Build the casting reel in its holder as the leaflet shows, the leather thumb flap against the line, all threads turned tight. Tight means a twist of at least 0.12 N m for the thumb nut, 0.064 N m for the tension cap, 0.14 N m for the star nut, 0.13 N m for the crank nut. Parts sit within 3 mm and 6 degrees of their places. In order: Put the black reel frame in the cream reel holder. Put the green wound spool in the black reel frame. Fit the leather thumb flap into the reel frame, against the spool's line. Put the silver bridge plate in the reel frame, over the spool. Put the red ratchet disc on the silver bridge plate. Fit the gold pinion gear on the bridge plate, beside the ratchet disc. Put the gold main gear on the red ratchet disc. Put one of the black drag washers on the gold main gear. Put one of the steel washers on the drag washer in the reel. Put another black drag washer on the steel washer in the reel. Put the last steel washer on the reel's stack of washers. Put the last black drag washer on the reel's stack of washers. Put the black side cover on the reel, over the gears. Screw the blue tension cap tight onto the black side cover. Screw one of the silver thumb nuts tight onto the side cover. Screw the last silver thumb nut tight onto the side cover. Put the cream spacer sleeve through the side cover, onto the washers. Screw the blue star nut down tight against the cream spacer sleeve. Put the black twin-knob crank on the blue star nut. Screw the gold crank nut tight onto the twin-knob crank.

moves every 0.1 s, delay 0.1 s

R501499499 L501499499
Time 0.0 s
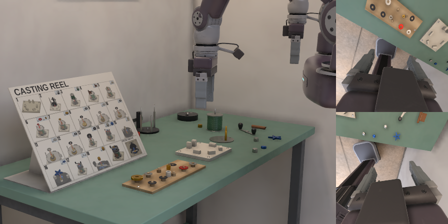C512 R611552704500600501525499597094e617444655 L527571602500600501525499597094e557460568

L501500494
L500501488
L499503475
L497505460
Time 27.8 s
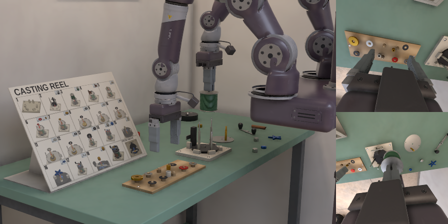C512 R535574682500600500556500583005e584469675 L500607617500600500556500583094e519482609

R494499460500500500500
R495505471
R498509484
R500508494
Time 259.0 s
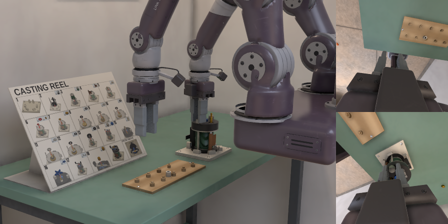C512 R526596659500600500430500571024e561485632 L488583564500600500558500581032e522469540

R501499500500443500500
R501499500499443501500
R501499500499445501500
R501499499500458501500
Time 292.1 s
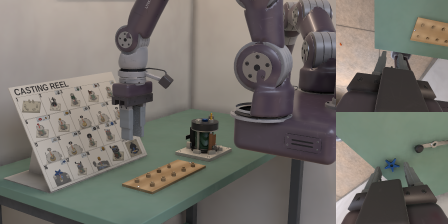C512 R600618718500600500453500588064e603511670 L481582550500600500558500581032e519468534

R503512498
R502513498
R501511498
R500507499
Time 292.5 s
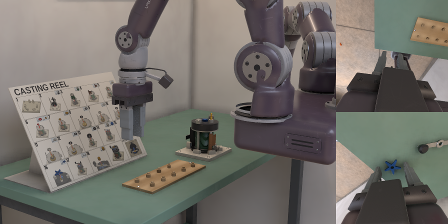C512 R601623718500600500454500589064e604515671 L481582550500600500558500581032e519468534

hold
hold
hold
R500500499500500500482
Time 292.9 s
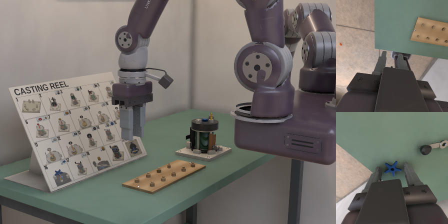C512 R601625718500600500454500589064e604517671 L481582550500600500558500581032e519468534

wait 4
R501500498500500500496
hold
hold
R499494497500498500500
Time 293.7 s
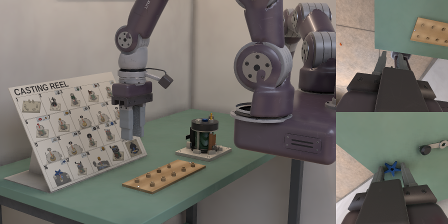C512 R601625718500600500454500589049e604517671 L481582550500600500558500581032e519468534

R497488495500495500500
R487480489500487500500
R477475479500479500500
R466472469500474500500
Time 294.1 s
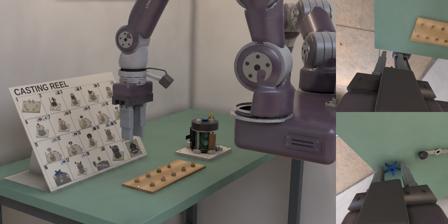C512 R598620715500600501443500582049e602512669 L481581550500600500558500581032e519468534

R459471464499472501500
R456471461499471501500
R456472461499471500500
R456472461499470500500
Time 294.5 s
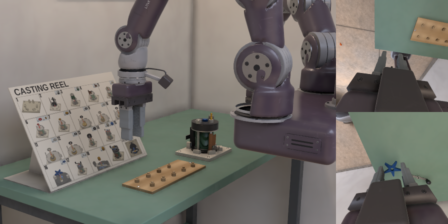C512 R581608701500600501415500553049e593498661 L481582550500600500558500581032e519468534

R456473460499469500500
R456473460499469501500
R456473461499470501500
R456472461499470501500
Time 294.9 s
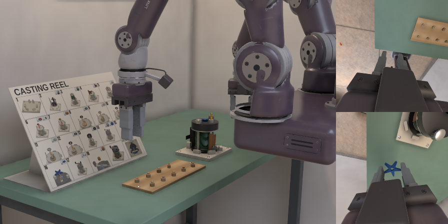C512 R562597685500600501401500512049e582486649 L481582550500600500558500581032e519468534

R457473461499470500500
R460476464499472500500
R464480469498476501500
R471489475498480501500
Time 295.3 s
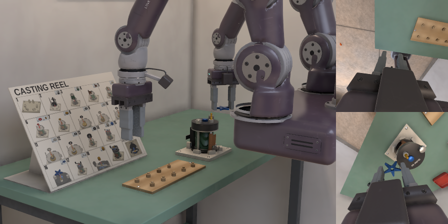C512 R545587670501600501404501472049e575478636 L481582550500600500558500581032e519468534

R478497481499484501500
R488504489500491500500
R495507495
hold
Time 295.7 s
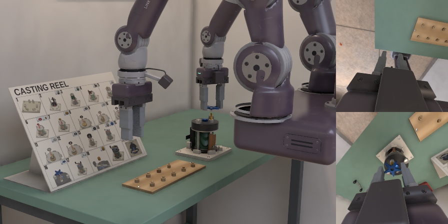C512 R536587664501600500411501454049e570478632 L481582550500600500558500581032e519468534

R501501499
R501499499500500501500
hold
hold
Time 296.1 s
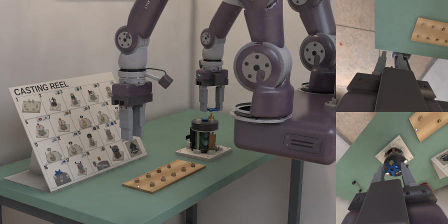C512 R536588664500600500411500454049e570478632 L481582550500600500558500581032e519468534

hold
hold
R501500500
R501500501
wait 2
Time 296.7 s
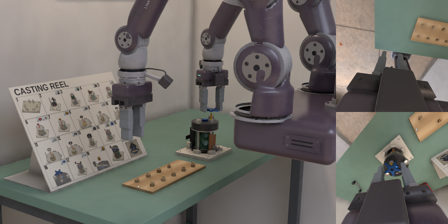C512 R536588664500600500411500454049e570479632 L481582550500600500558500581032e519468534

R501499499
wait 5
R501503499
R501506499
R501507500
R501506500
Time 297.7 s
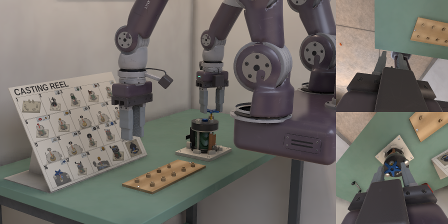C512 R537590664500600500411500454049e569479633 L481582550500600500558500581032e519468534

hold
hold
hold
R501501499
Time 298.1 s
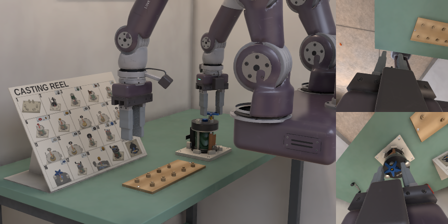C512 R537591664500600500411500454049e569480633 L481582550500600500558500581032e519468534

R501504499
R500505500
R500503500
R501501499
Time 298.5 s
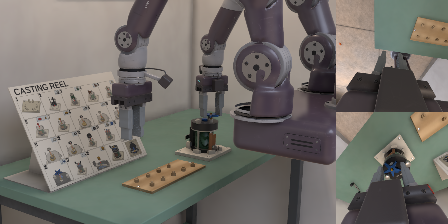C512 R537593664500600500411500454049e568481634 L481582550500600500558500581032e519468534

hold
hold
R500500499500524500500
R500501499500547500500
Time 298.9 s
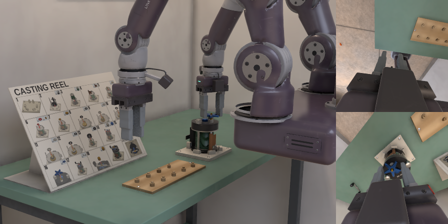C512 R537593664500600500410500457049e568481634 L481582550500600500558500581032e519468534

R500501499500558499500
R500501499500559499500
R501500499500560500500
R501500499500560500500
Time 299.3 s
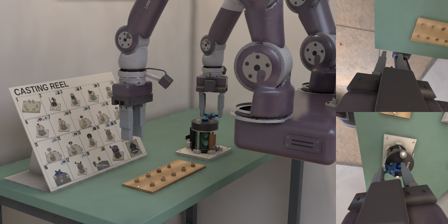C512 R537593664500600500407500537049e568482634 L481582550500600500558500581032e519468534

R501500498500560500500
R500500498500560500500
R500500498500559500500
R500500499500559500500
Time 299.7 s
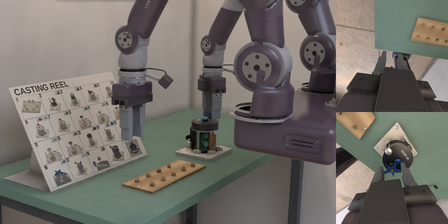C512 R537593664500600500467500595049e568481634 L481582550500600500558500581032e519468534

R500500499500559500500
R500500499500560500500
R500500499500559500500
R500500499500560500500
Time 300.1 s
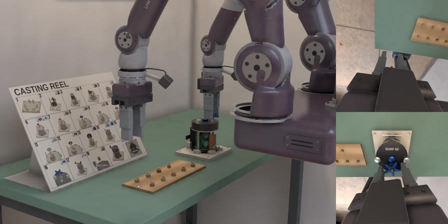C512 R537593664500600500550500586049e568481634 L481582550500600500558500581032e519468534

R500500499500559500500
R500500499500560500500
R500500499500559500500
R500501499500558500500
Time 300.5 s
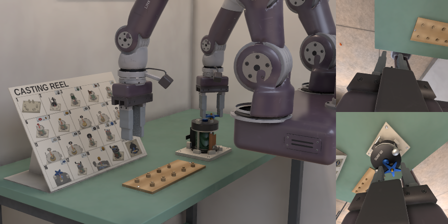C512 R537593664500600500598500519049e568482634 L481582550500600500558500581032e519468534

R500501499500560499500
R500500499500560499500
R500500499500559500500
R500500499501558500500
